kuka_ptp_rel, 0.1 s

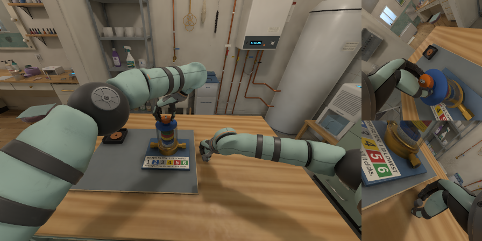R joints 78 50 -77 100 68 -66 76, 559 -96 13, 0 0 -100, 94 34 0, 29, tips 13 18 104, 18 60 105, 3 61 105. L joints 120 13 -114 38 156 -133 174, 598 73 190, 0 1 -100, -5 -100 -1, 32, tips 13 -16 105, 18 -61 106, 3 -61 106. Torso joints 247. Base. Head 1 28. Camera 151 1 500, 81 2 -58, 2 -100 0

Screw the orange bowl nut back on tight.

R: GRIP(29.8)
L: PTP_REL {A1 0.04, A2 0.41, A3 0.27, A4 0.78, A5 -0.90, A6 0.67, A7 -0.74}
L: GRIP(13.5)
L: SET_thumb({thumb_x 2.0, thumb_y -13.5, thumb_z -9.1})
L: SET_index({index_x -0.5, index_y 9.4, index_z -5.1})
L: SET_middle({middle_x 0.5, middle_y 5.2, middle_z -2.6})
